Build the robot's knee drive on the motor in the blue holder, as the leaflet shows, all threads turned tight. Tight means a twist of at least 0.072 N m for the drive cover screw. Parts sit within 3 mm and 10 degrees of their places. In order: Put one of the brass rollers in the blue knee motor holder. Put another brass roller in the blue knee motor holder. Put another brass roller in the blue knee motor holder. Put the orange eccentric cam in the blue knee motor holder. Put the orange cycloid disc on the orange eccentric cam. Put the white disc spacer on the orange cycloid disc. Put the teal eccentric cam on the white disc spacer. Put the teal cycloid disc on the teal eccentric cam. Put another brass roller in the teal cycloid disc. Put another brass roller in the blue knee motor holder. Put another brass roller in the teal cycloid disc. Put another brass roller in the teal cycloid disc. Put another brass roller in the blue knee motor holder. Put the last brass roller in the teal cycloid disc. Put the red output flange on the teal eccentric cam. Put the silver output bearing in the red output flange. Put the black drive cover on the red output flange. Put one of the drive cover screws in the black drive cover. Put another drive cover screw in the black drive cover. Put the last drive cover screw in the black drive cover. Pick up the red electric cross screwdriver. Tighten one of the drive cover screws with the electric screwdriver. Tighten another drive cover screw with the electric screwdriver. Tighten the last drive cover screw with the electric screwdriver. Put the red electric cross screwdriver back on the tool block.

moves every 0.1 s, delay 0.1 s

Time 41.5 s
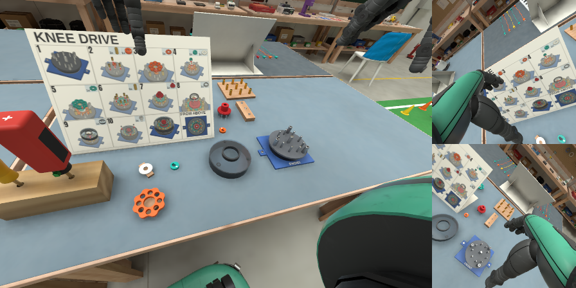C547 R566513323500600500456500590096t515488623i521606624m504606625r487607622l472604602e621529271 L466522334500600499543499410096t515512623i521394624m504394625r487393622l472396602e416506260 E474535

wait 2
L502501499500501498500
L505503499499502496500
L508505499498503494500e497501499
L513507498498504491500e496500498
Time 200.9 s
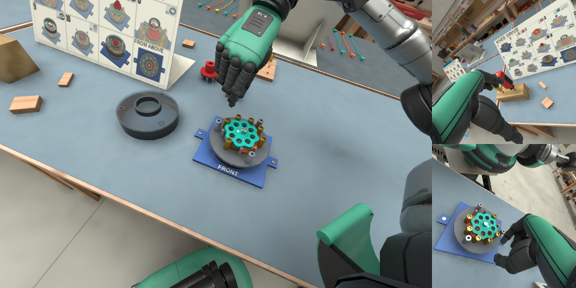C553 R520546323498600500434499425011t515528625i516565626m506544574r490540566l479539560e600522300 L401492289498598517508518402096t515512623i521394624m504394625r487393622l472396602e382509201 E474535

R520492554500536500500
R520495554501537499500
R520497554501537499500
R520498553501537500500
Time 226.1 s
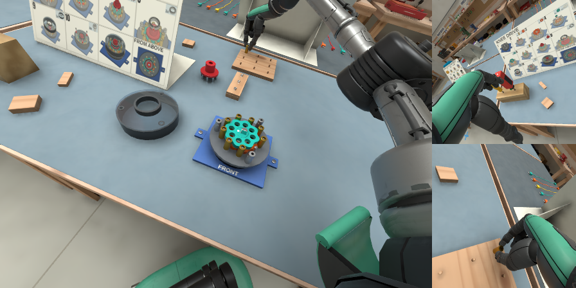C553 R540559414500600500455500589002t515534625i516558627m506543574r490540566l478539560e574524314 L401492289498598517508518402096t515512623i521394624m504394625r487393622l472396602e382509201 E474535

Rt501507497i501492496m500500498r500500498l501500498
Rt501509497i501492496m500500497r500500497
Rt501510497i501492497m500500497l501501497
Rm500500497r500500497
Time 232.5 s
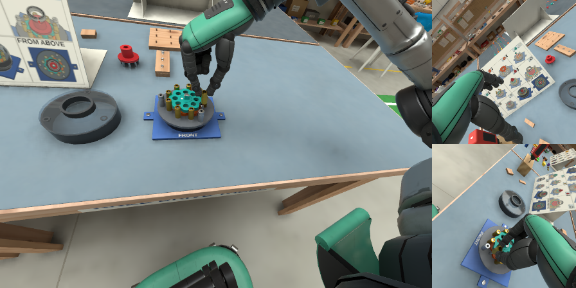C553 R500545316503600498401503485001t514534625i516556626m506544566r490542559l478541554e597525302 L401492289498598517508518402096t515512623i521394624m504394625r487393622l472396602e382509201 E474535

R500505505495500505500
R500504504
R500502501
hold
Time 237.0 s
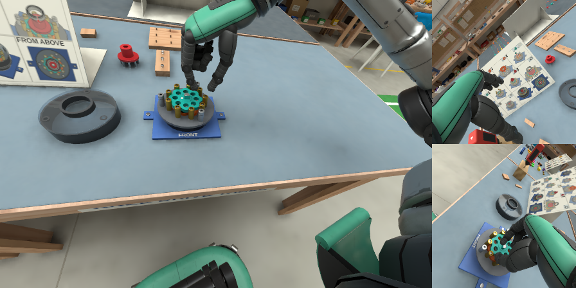C553 R500543318498600492401497485008t515530625i516564626m506543575r491540566l478539559e598524301 L401492289498598517508518402096t515512623i521394624m504394625r487393622l472396602e382509201 E474535

Rt500468501i503532501m499526543
Rt500463498i506534498m500552545
Rt501473496i504523497m501552528
Ri505512497m501538507
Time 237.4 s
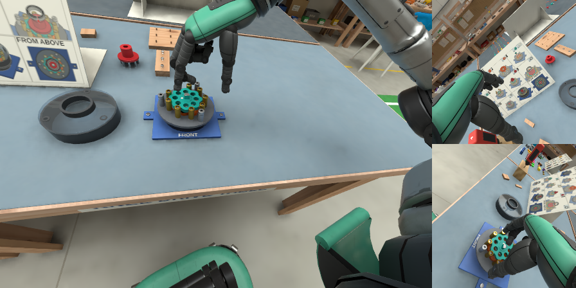C553 R500543318498600492401497485087t515493625i521602625m505588626r491540566l478539559e598524301 L401492289498598517508518402096t515512623i521394624m504394625r487393622l472396602e382509201 E474535

Rm501518500
hold
Rm500503500
hold
hold
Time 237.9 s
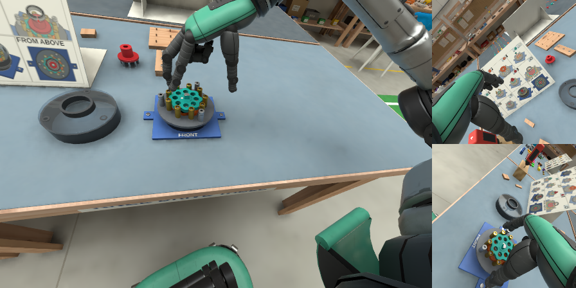C553 R500543318498600492401497485096t516488623i523602625m506606626r491540566l478539559e598524301 L401492289498598517508518402096t515512623i521394624m504394625r487393622l472396602e382509201 E474535

R492500507500504500500t499506502i501500500m500499500
R483501516500508500500t499512501i500495500m500493500
R471503527501514499500t500515501i500490500m500489500
R462504536502519499500t500511500i500493499m500489500
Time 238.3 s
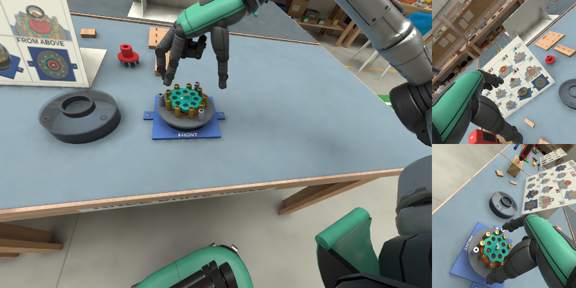C553 R491544326498600493400498501079t515501625i523593627m506597626r491540566l478539559e592524305 L401492289498598517508518402096t515512623i521394624m504394625r487393622l472396602e382509201 E474535

R456503541502521499500t500510500m500489500e464493519
R454503544502523499500t500512500i500495499m500488500e459491518
R452504545503524499500t500506500i500489500m500488500e454491516
R452505545503524499500t500504500i500488500m500489500e451490513
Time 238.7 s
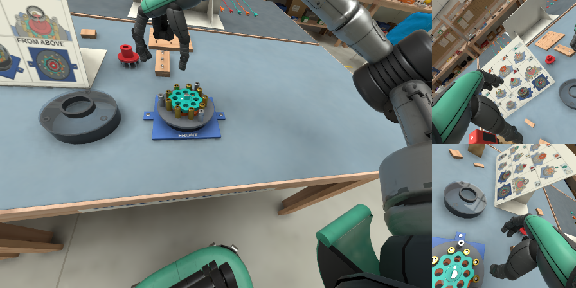C553 R471547346499600495406500534057t515512625i523584626m506583626r491540566l478539559e574522314 L401492289498598517508518402096t515512623i521394624m504394625r487393622l472396602e382509201 E474535

R452504545503524499500t500503500i500496500m500495500
R452504545503524499500i500496500m500497500
R455503542503522499500t500503500
R460504537503520499500m500497499r500500499
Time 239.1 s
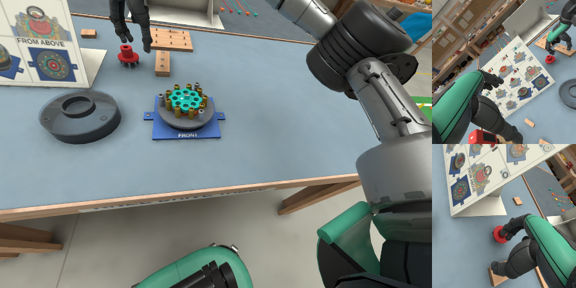C553 R451548365500600498422502563049t515515625i523579626m506579626r491540566l478539559e549518316 L401492289498598517508517402096t515512623i521394624m504394625r487393622l472396602e382509201 E474535

R473507525503514500500m500499500
R486509513502507500500
R496507506
Rr499500500
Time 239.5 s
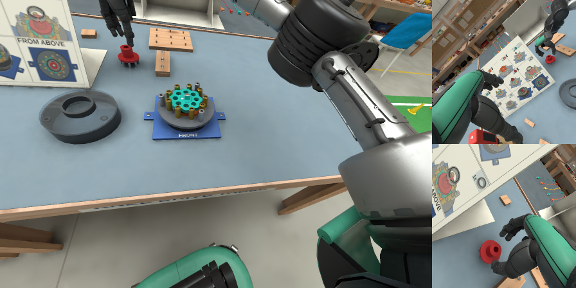C553 R445551370501600499428501570048t515515625i523578626m506578626r491540566l478539559e536518314 L401492289498598517508518402096t515512623i521394624m504394625r487393622l472396602e382509201 E474535

hold
hold
R500502500501501501500
R499505501501502501500
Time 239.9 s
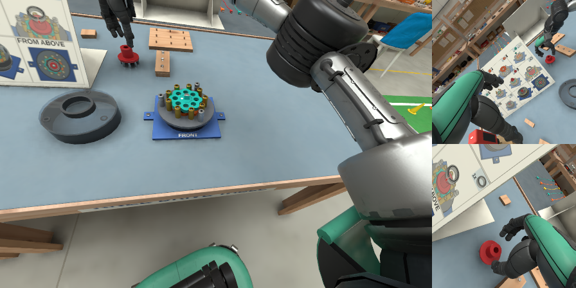C553 R445552370499600500429500571048t515515625i523578626m506578626r490540566l478539559e537518315 L401492289498598517508518402096t515512623i521394624m504394625r487393622l472396602e382509201 E474535

R499510501
R499513500e503502500
R500513499
R501511499
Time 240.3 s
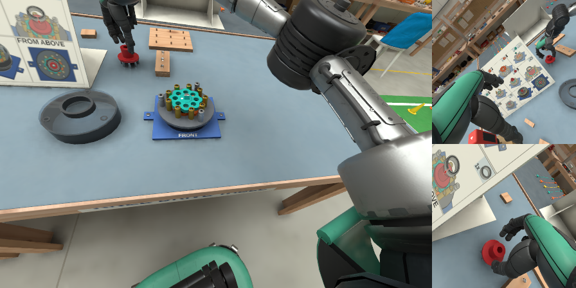C553 R445557370499600500430499571048t515515625i523578626m506578626r490540566l478539559e538519315 L401492289498598517508517402096t515512623i521394624m504394625r487393622l472396602e382509201 E474535

hold
R500502500
hold
Rt500505500i500495500m500494500
hold
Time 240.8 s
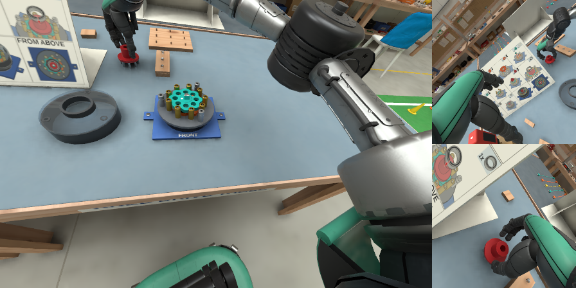C553 R445559370499600500430499571046t515516625i523577626m506577626r490540566l478539559e538520315 L401492289498598517508518402096t515512623i521394624m504394625r487393622l472396602e382509201 E474535

Rt500505500i500494500m500494500
Rt500505500i500494500m500494500
Rt500505500i500494500m500494500
Rt500505500i500494500m500494500
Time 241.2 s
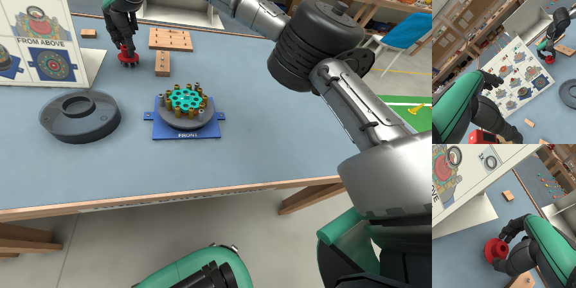C553 R445559370499600500430499571033t515522625i523570626m506570626r490540566l478539559e538520315 L401492289498598517508518402096t515512623i521394624m504394625r487393622l472396602e382509201 E474535

Rt500505500i500494500m500494500
Rt500505500i500494500m500494500
Rt500501500i500494500m500499500
Rt500503499i500498499m500498499
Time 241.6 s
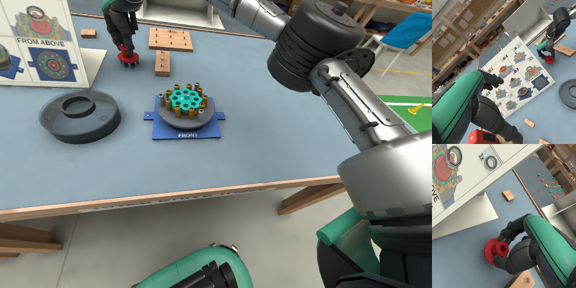C553 R445559370499600500430499571024t515525625i524563626m506564626r490540566l478539559e538520315 L401492289498598517508518402096t515512623i521394624m504394625r487393622l472396602e382509201 E474535

Rt500509498i500497499m500496498
Rt501514496i499495498m500493497r500500497l501501497
Rt501513497
hold
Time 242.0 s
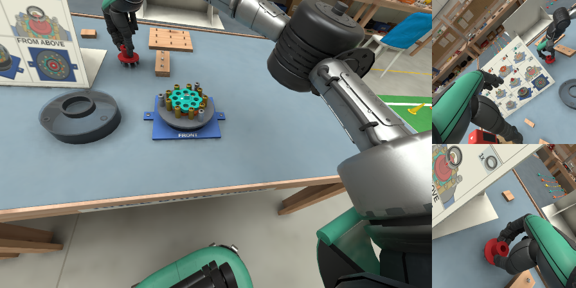C553 R445559370499600500430499571022t516527624i524563626m506564626r490540563l479540557e538520315 L401492289498598517508518402096t515512623i521394624m504394625r487393622l472396602e382509201 E474535

Rr500500497l501501498
Rl501500498
hold
R500496500r500501497l500500498
R500491500
